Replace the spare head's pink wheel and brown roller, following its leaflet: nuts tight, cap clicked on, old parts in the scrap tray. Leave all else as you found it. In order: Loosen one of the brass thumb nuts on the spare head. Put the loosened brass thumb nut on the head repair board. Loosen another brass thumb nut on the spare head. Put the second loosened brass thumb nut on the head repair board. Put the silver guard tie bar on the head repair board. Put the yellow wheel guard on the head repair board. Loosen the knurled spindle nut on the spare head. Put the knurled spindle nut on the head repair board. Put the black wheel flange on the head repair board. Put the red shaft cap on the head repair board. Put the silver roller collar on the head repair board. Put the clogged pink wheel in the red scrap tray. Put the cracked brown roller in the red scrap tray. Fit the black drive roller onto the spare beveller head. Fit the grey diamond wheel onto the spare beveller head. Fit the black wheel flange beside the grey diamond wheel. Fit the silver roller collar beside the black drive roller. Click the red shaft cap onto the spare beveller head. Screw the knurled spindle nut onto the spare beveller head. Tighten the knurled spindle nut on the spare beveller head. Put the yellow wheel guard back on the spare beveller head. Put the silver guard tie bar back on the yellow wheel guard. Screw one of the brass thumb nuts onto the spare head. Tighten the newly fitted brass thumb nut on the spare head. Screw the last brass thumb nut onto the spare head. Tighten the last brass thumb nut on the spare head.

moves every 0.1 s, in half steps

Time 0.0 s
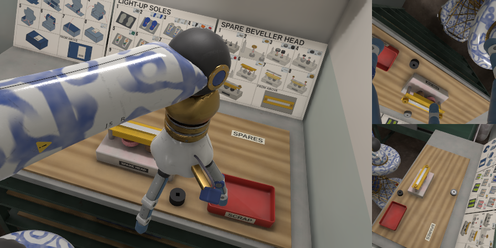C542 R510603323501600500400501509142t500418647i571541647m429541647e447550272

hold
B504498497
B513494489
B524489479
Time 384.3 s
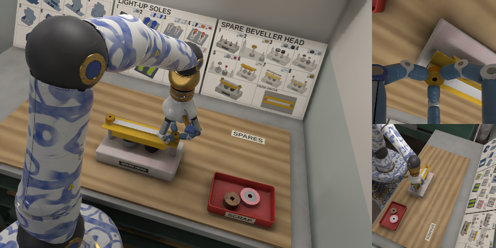C542 R511645396501600500405501532020t500483631i516509631m484509631e470550333

R502498501502612501500
R502498501500614500500t500505497i489495493m511495493
R502498501499614502500m510495493
R502498501500612500500
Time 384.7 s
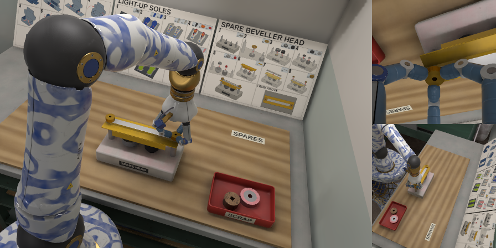C542 R511645396500600500459500591020t500482631i516508632m485509632e470550334

R502498501500612500500t500505497
R502498501500614500500i489496493
R502498501500614500500
R502498501500612500500
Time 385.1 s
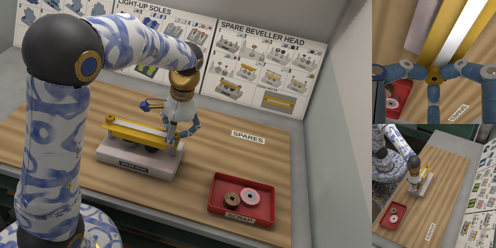C542 R511645396500600500540500592020t500482631i516508632m485508632e469551334

R502498501500612500500
R502498501500612500500
R502498501500614500500
R503498503500614500500
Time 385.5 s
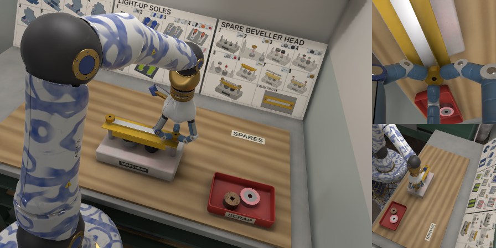C542 R511645396500600499594500533020t500482631i516508631m484508632e468551335

R503498503501612498500
R503498503501610498500
R502498501500598500500
R502498501500572500500
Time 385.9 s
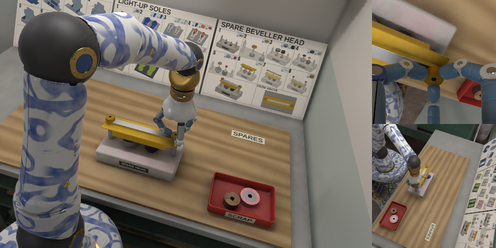C542 R511645396500600500592500461020t500481631i516507631m485509632e467551335

R502498501500558500500
R502498501500558500500
R502498501500560500500i488499493m510493492
R502498501500562500500
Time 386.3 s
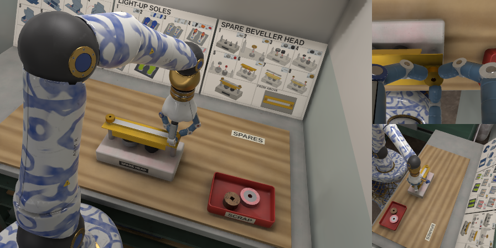C542 R511645396500600500568500427020t500482631i517506631m485511632e467551336

R503498500500562500500i487501493m509492492
R501498498500562500500m509491492
R500498500500562500500i488501494m509490492
R500498500500562500500
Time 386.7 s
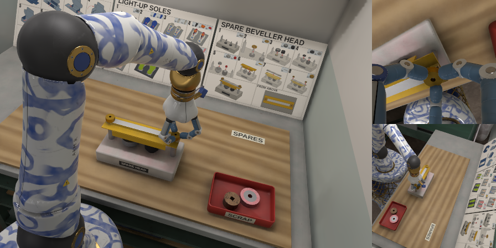C542 R512645396500600500535500406020t500482631i516506631m485512632e467551336

R500500500500548500500m508489492
R499500502500524500500m508487492
R500500503500508500500
Rt500507497m507485491
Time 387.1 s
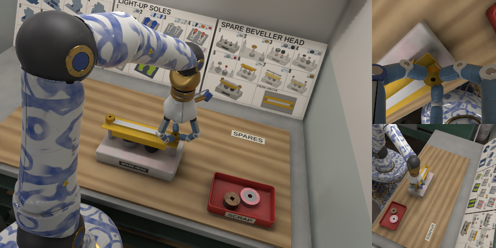C542 R512645396500600500513500401020t500482631i514508630m486513632e466551336

hold
Rt500503499i495499498m505494496
Rt500500499i500499500m501500500
Rt500499500i501500500m499500500
Rt500498500i502501500m498501500
R500500500t500497500i502501500m497500500
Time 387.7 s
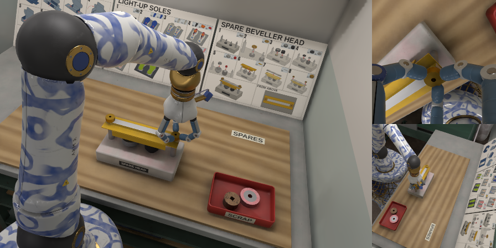C542 R512645396500600500513500401023t500481631i515509631m485515632e466551336

Rt500497500i503501500m497501500
Rt500496501i505503501m494500500
Rt500496501i505503501m495499500
Ri504502501m496498500
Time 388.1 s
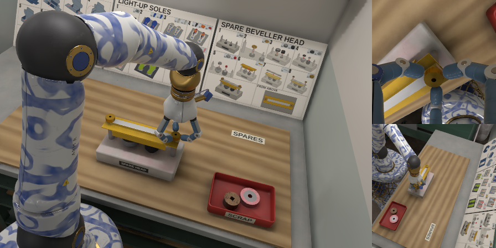C542 R512645396500600500513500401032t500476632i520512631m480515632e466551336

Ri502501501
R500500500500482500500
R500500500500450500500
R500500500500422500500
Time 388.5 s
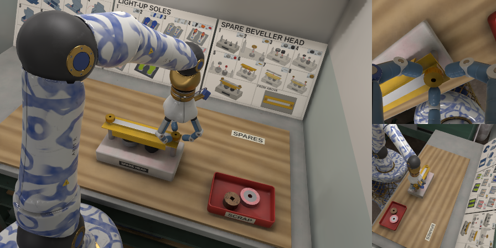C542 R512645396500600500529500404034t500474632i522512632m478513632e466551336

R500498500500410500500
R500498500500408500500t500506500i496498500m504497500
R500500500500412500500
R500500500500434500500i496498500
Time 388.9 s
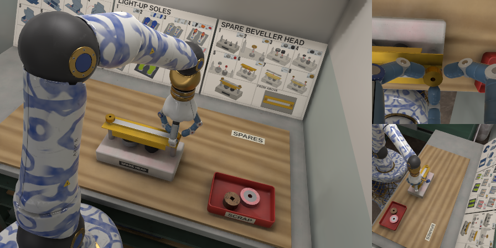C542 R512645396500600500576500435030t500477632i520512632m480512632e467551336

R500500500500468500500t500503500i497498500m503498500
R500500500500504500500t500503498i493496496m507496496
R500500500500536500500t500512492i482490486m518490486
R500500500500556500500t500517487i478487479m523486478
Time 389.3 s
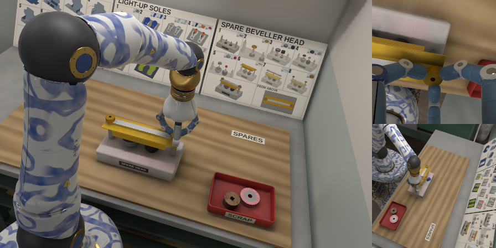C542 R512645396500600500583500444020t500481631i514508630m484510632e467551336

R500498500500562500500t500516489i480489483m521486481
R502498501500564500500
R503498503500564500500t500513490i480492485m515484484
R503498503500564500500t500511492i483494488m512485487
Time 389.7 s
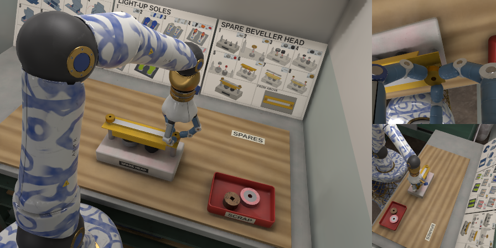C542 R511645396500600500551500414020t500481632i516506631m487513631e467551336

R503498503500564500500t500509494i485497491m509486490
R502498501500552500500t500507495i487499493m506486492
R500498503500528500500i489502494m505485492
R499498502t500505496i490504495m504485493
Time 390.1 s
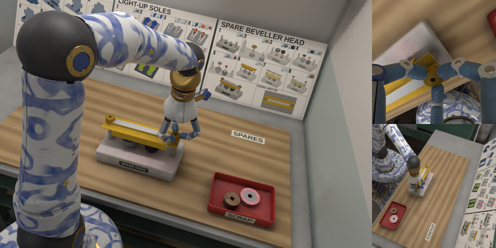C542 R512645396500600500519500402020t500482631i516504630m486514632e466551336

Rt500504497i491505496m503485494
hold
Rt500502498i496501498m503495497
Rt500501500i501497500m502502500
